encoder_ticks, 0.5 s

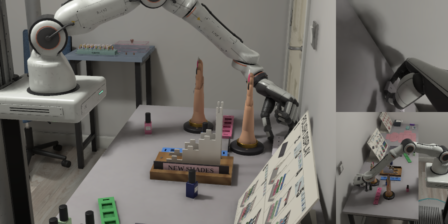R joints -22 63 69 -80 49 53, 806 130 21, -3 -49 -87, 100 -7 1, 17, tips 20 40 176, 22 93 178, 10 63 92, -14 60 81, -31 59 74. Torso joints 586. Base. Camera 693 -1384 627, -17 93 -33, 98 17 -1
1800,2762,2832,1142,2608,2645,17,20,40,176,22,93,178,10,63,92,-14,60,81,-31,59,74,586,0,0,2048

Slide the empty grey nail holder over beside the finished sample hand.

1835,2744,2869,1122,2581,2667,2,21,45,175,22,89,177,10,63,92,-14,60,81,-30,59,74,586,0,0,2048
